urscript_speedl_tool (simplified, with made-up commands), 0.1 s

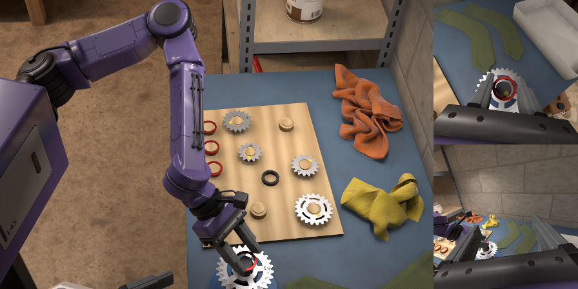R -59 855 401, 89 7 45, 46 -9 -88, 94. L 57 1054 597, 55 72 -42, -61 0 -79, 44. Base. Camera 1210, 0 76 65, 100 0 0

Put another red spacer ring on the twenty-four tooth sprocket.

right: speedl(in_tool([0.000, 0.000, 0.000, 0.00, 0.00, 0.00]), a=5)
right: rq_move(0)
left: speedl(in_tool([-0.010, 0.006, 0.018, 0.00, 0.00, 0.00]), a=5)
left: rq_move(163)
set_base([0.000, 0.000, 0.00])
